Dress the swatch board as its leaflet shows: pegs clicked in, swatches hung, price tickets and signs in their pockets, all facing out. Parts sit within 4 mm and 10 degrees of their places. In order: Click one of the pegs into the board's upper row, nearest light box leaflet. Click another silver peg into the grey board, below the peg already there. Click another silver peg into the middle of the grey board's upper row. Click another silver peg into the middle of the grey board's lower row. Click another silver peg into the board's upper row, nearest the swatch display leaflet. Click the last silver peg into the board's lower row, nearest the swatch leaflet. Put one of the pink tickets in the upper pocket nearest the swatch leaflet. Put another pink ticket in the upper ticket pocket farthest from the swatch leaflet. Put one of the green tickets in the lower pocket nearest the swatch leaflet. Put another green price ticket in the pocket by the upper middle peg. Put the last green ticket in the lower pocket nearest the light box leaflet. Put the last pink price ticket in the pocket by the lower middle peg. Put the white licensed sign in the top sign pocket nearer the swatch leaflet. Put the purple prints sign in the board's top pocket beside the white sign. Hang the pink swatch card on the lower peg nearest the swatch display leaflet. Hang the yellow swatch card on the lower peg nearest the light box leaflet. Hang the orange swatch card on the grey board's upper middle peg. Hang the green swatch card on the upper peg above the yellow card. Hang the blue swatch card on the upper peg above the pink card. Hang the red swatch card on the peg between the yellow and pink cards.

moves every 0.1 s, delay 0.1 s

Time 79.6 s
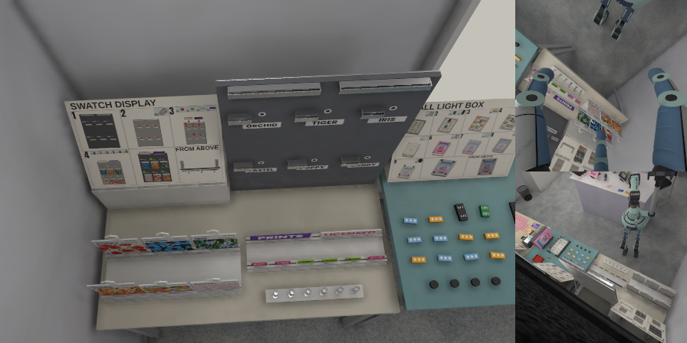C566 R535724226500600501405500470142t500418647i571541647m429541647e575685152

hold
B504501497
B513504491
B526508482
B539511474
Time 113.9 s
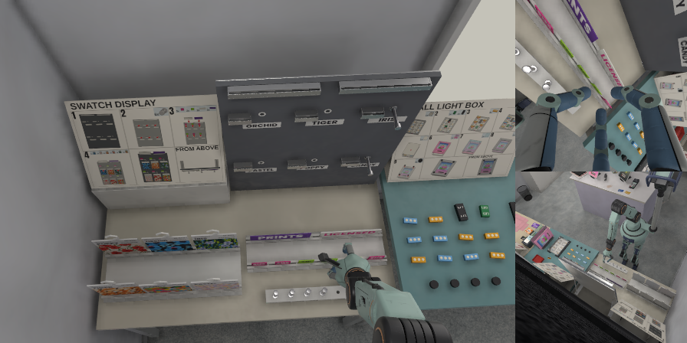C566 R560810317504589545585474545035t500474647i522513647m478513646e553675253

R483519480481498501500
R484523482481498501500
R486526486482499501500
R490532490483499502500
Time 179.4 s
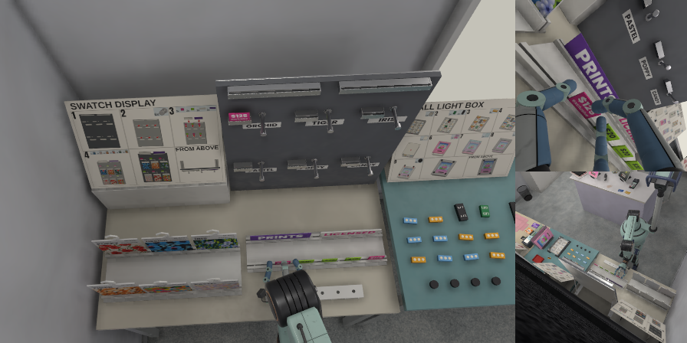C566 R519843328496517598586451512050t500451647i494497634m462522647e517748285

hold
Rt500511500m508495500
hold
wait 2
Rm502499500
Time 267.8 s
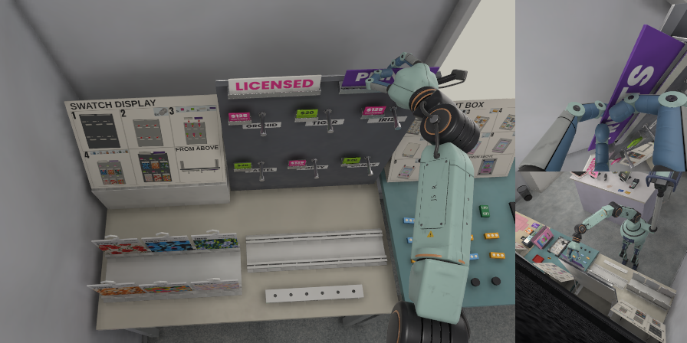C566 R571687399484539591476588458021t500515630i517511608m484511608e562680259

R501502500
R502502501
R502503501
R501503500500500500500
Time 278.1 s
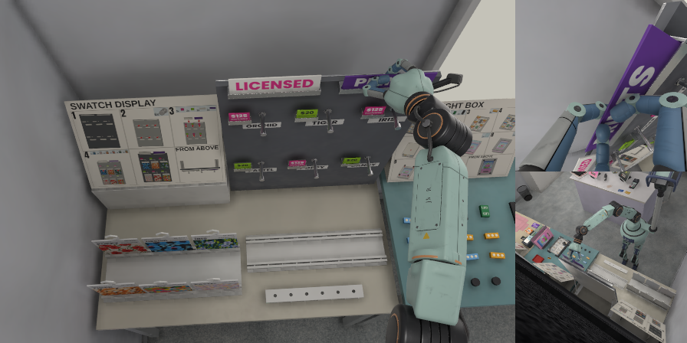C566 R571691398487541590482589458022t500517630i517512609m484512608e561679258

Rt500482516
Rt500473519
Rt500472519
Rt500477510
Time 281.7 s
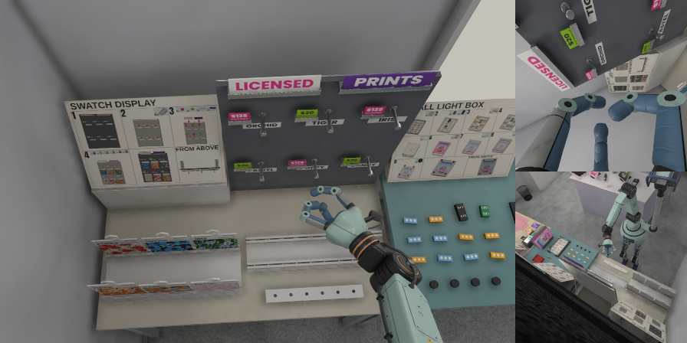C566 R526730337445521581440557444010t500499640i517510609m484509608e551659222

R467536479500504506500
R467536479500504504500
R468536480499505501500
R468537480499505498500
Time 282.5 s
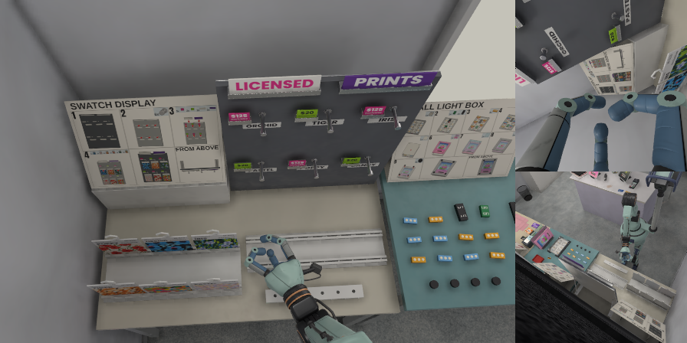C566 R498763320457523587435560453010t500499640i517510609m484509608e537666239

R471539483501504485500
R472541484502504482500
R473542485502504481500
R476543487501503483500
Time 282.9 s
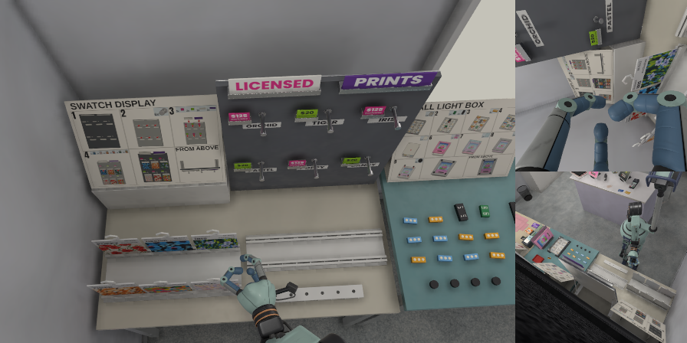C566 R485781313470531590450576458010t500499640i517510609m484509608e517677246

R480544489500502485500
R486542492498501488500
R491539494498500492500
R496529497498500496500
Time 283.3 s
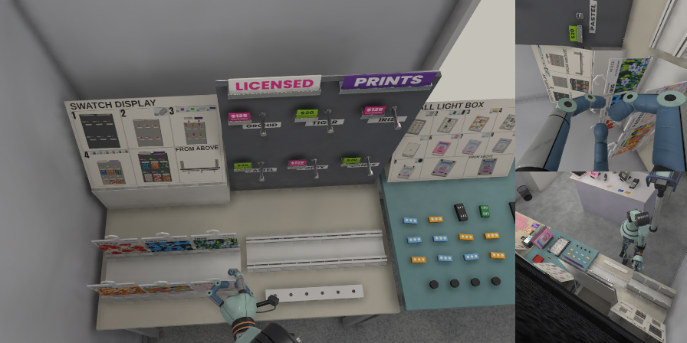C566 R479800309477537590464583457010t500499640i517510609m484509608e501691252

R499519499
R500510500
hold
hold
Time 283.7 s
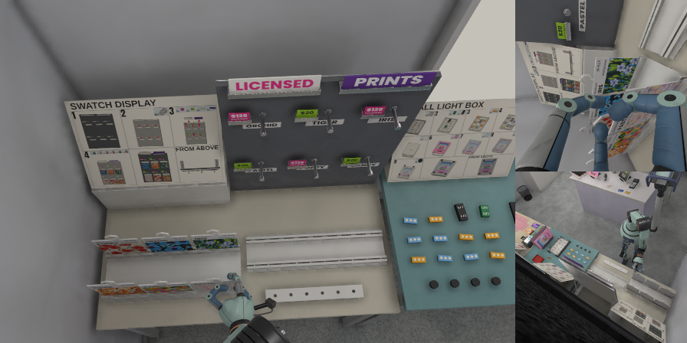C566 R478805309478538590465583457010t500499640i517510609m484509608e498695254

hold
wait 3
R498505503500500499500
R496511507
R495518508
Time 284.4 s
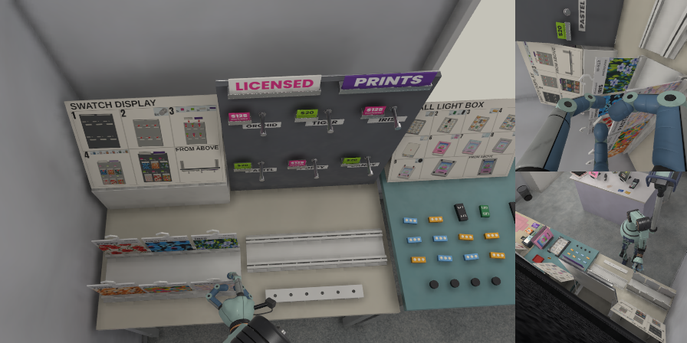C566 R478807310478538590466583457010t500499640i517510609m484509608e497697255

R496522506
R497520505
R498514504
R498507502
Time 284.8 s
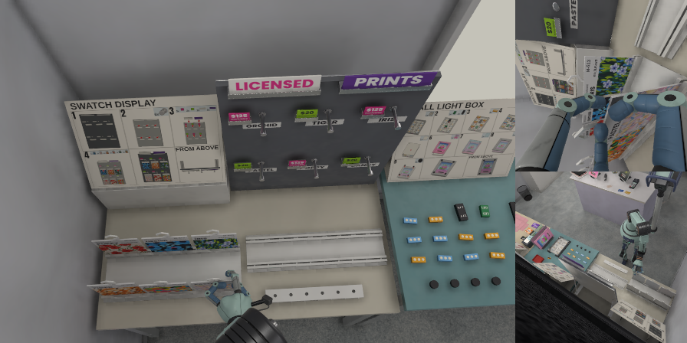C566 R476815313478538590465583457010t500499640i517510609m484509608e494705259

hold
R500500500
hold
hold
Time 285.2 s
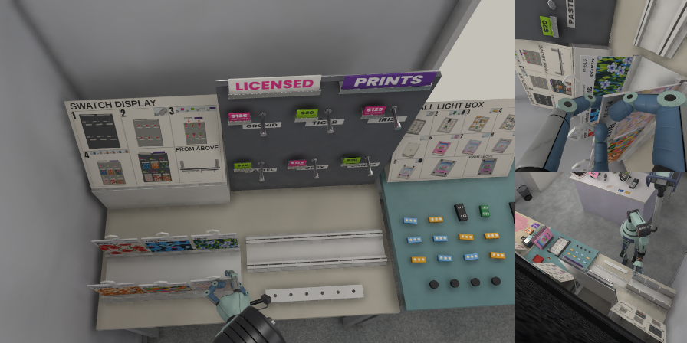C566 R476816313478538590466583457010t500499640i517510609m484509608e494706259

hold
Rt500515489
Rt500517488
Rt500515489
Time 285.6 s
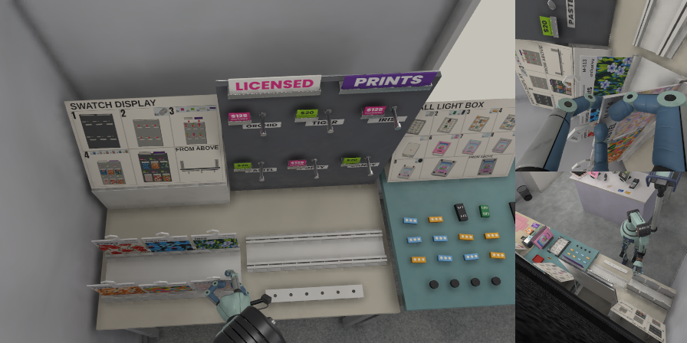C566 R476816313478538590466583456013t500506635i517510609m484509608e494706259

Rt500508492
Rt500509491
Rt500510490
Rt500511489
Rt500512488
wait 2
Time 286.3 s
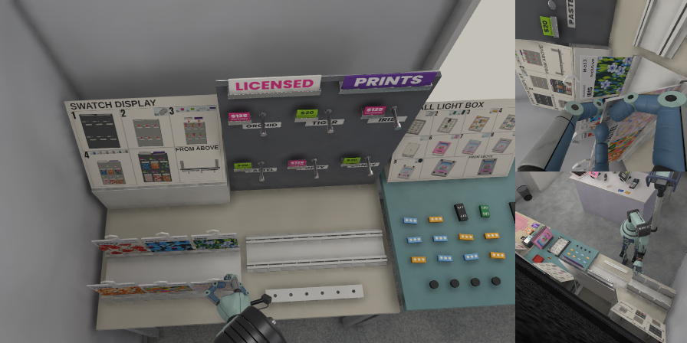C566 R476816313478538590466583456019t500514631i517511609m484511608e494705259

R500494500
R499486500
R500480499
R501478500
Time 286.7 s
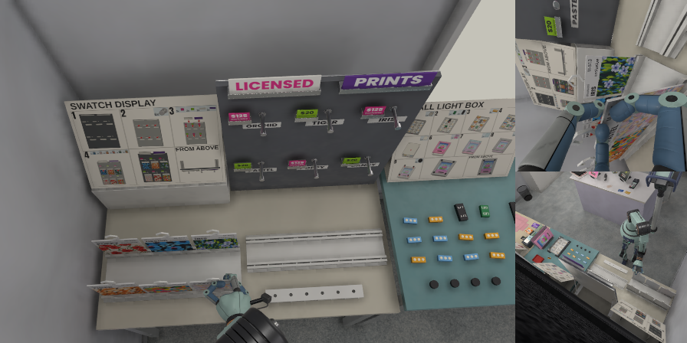C566 R476811313478538590466583456020t500514631i517511609m484511608e496700257

R504482503
R509488507
R518493514
R528495522
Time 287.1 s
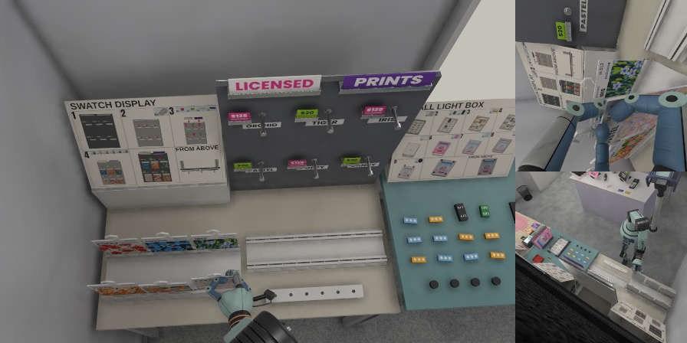C566 R480805316478538590466583456020t500514631i517511609m484511608e503694257

R537497528
R541499531
R541501533
R541503535
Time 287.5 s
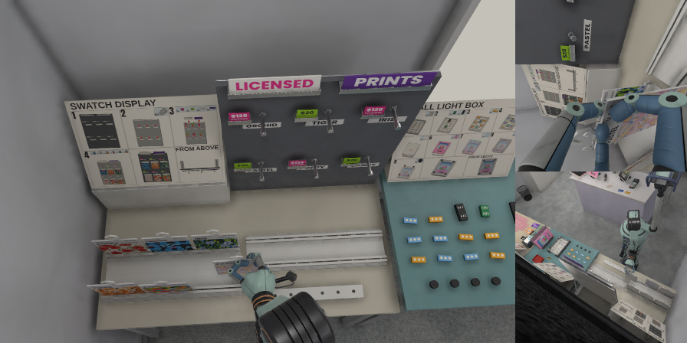C566 R497804329478538590466583457020t500514631i517511609m484511608e518694266

R538504539
R532505541
R523507545499501500500
R514507550
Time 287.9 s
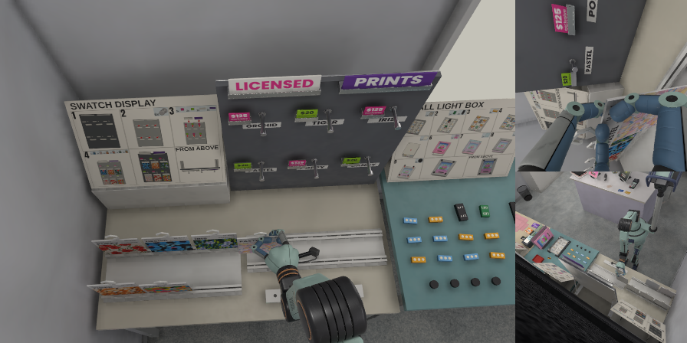C566 R512806348479538590466583456020t500514631i517511609m484511608e531698273

R505506553
R499504552
R496503547
R496502540
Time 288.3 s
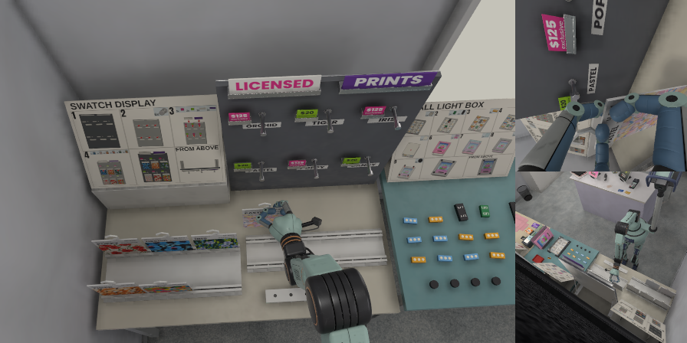C566 R513809371479539590466583456020t500514631i517511609m484511608e534706278

R497500528
R497499519
R498500510
hold
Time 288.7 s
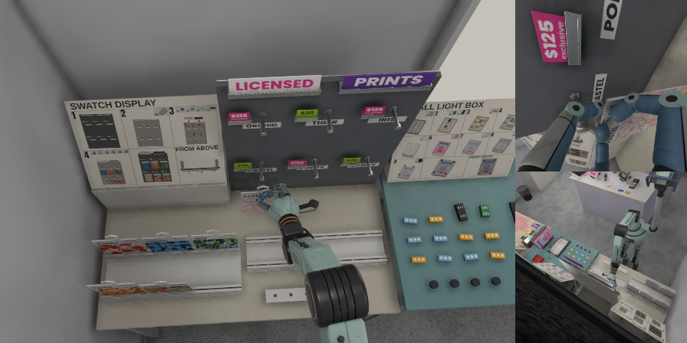C566 R512809380479539590466583456020t500514631i517511609m484511608e534710280

hold
hold
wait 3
R499500507t500498500i500499500m500499500
R498500515t500497501
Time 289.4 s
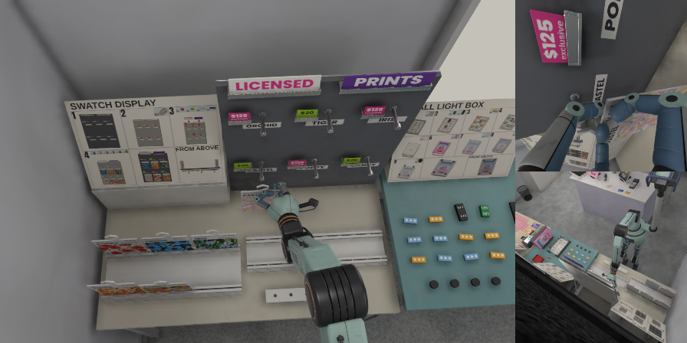C566 R512809381479539590466583456020t500514631i517511609m484511608e534710281

R498500520
R499501521
R500501519t500502498
R500501516t500503497
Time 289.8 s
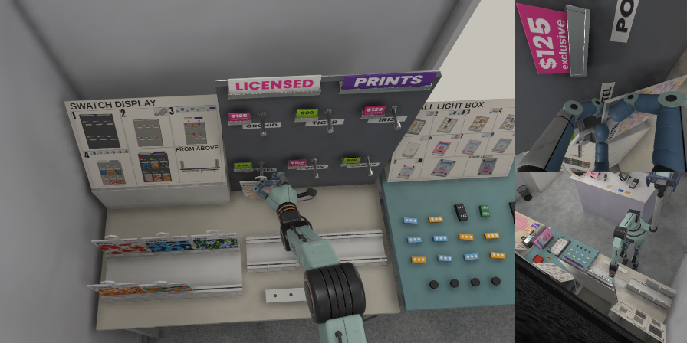C566 R511809390479539590466583456018t500511632i517510609m484510608e534715283

R499501512t500505496m500499500
R499502508t500505496
R500503504i500499500
R500503501
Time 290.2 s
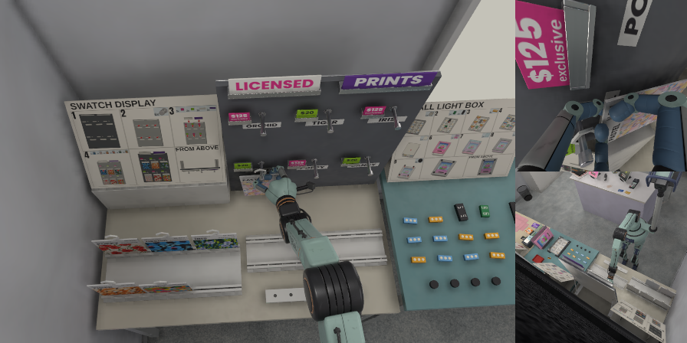C566 R511810394479539590466583456019t500513632i517511609m484510608e534718284

R500503500
hold
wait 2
Rt500494506
hold
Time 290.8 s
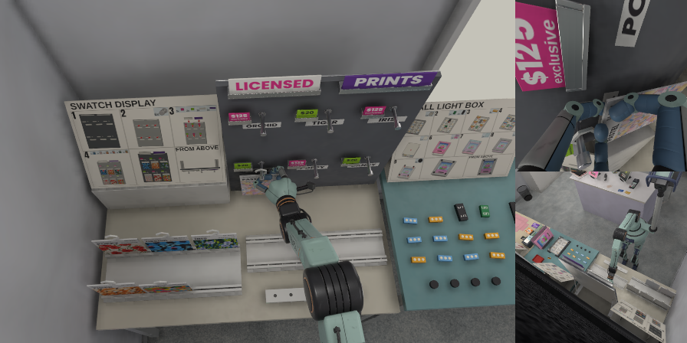C566 R511810394479539590466583456018t500513632i517511609m484509608e534718284

Rt500494506
Rt500497502
Rt500497501
Rt500497501
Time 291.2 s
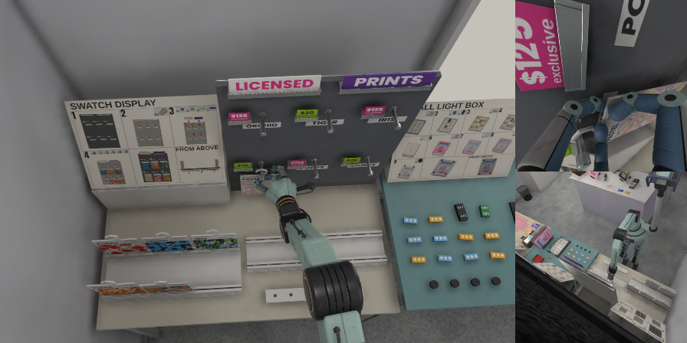C566 R511810394479539590466583456013t500505638i517510609m484509608e534718284

Rt500497501
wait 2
R503497500505500500500t500502498
R506493499511501499500
R508492499514502498500t500503497
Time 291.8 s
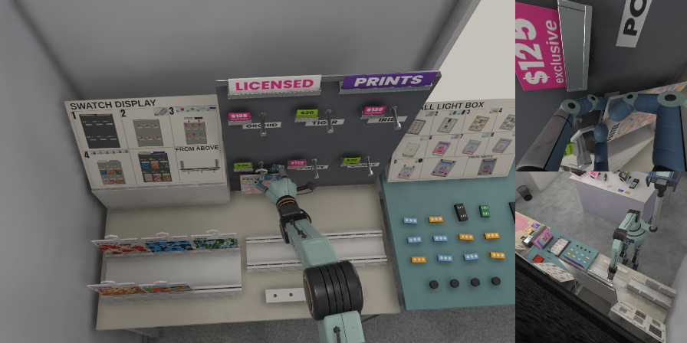C566 R512809394480534592466585461012t500504638i517510609m484509608e535719284

R508491498514502498500t500503496
R508492497513502498500t500503496
R507493495510501499500
R505496491506501500500t500501498
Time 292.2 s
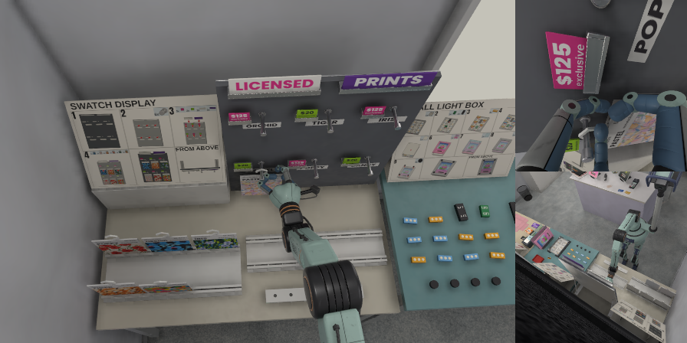C566 R515805393483516597468592479015t500508634i517510609m484509608e535722285

R502497487t500501499
R500498482
R500499476
R500500467
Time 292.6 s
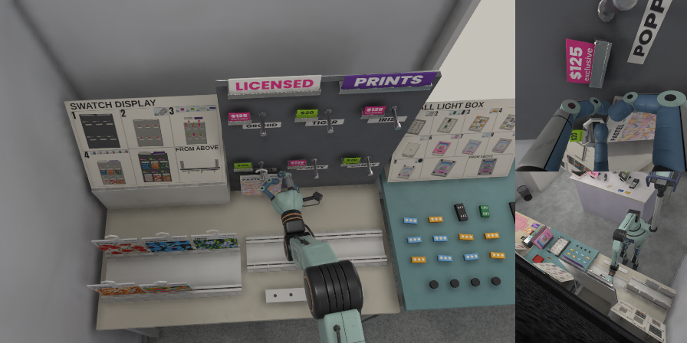C566 R516804386484513598468593482016t500509632i517510609m484509608e534718284

R498499458499499500500
R491495454
R483493454498500501500
R476491454496499502500
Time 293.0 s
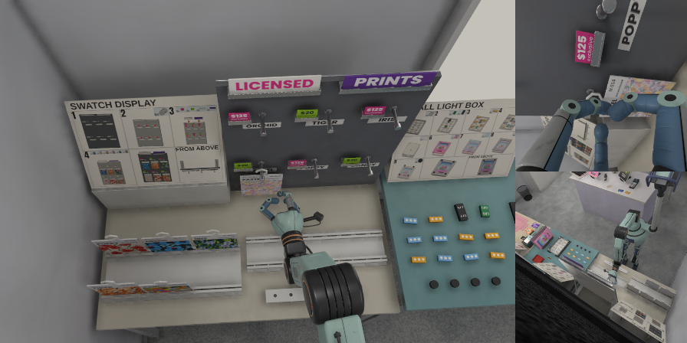C566 R514803367483514597467593481016t500509632i517510609m484509608e530710280

R471489458496499502500
R467488461496499501500
R465488464496499501500
R463487466496499502500
